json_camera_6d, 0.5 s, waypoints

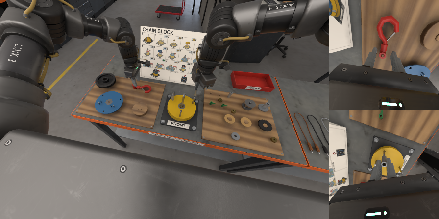R 161 -96 566, 0 52 86, 30 82 -49, 15. L -171 -172 714, 0 52 86, -26 83 -50, 40. Base. Camera 589, 0 -52 -86
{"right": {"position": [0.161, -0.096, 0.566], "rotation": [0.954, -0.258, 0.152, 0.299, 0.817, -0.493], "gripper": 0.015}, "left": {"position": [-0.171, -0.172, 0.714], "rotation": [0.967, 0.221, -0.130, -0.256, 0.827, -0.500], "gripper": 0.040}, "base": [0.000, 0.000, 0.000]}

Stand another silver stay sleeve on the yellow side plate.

{"right": {"position": [0.159, -0.084, 0.584], "rotation": [0.954, -0.256, 0.155, 0.299, 0.818, -0.491], "gripper": 0.007}, "left": {"position": [-0.169, -0.172, 0.714], "rotation": [0.967, 0.221, -0.130, -0.256, 0.827, -0.501], "gripper": 0.040}, "base": [0.000, 0.000, 0.000]}
